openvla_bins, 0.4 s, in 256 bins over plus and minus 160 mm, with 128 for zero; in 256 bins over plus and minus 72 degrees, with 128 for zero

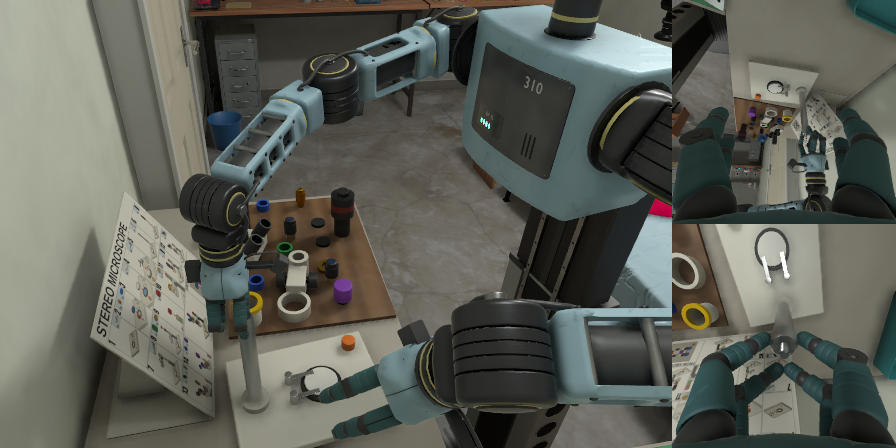R -161 152 779, -2 81 58, 11 58 -81, 25, tips 19 -20 130, 19 21 131, -19 7 127, -19 -8 127. L 58 178 546, -26 39 88, -89 26 -38, 112, tips 19 66 131, 19 -66 131, -19 -66 131, -19 66 131. Base. Camera 811, 1 -81 -59

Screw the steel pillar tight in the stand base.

135 134 120 131 59 78 77 128 126 128 128 130 128 128 139 131 128 117 131 128 128 128 128 128 128 255 128 128 128 128 128 128 128 128 128 128 128 128 128 128 128
